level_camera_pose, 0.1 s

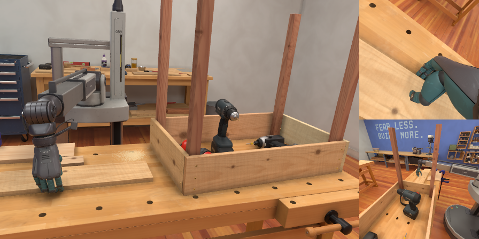R -351 480 805, -3 87 50, 27 49 -83, 44, tips 15 17 122, 21 77 123, 4 76 123, -12 77 119, -28 80 107. Camera 508, 2 30 95, 100 -7 0
R412620451497587550527549417044t500500500i500500500m500500500r500500500l500500500

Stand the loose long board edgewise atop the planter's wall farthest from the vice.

R410621450496587549526548416043i499500500
